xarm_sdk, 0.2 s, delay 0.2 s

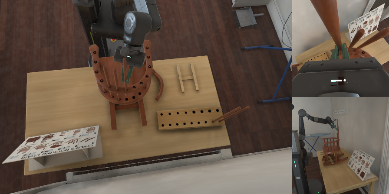R 165 -568 523, -10 -64 -76, -99 15 0, 10. Base. Camera 231 -891 1303, 3 32 -95, 99 12 7
arm.set_servo_cartesian([165.5, -568.1, 523.0, 180.0, -40.6, -98.6])
arm.set_gripper_position(81)
base.move(0.0, 0.0, 0.0)

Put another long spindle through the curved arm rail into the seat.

arm.set_servo_cartesian([165.4, -568.6, 469.5, 180.0, -40.5, -98.6])
arm.set_gripper_position(3)
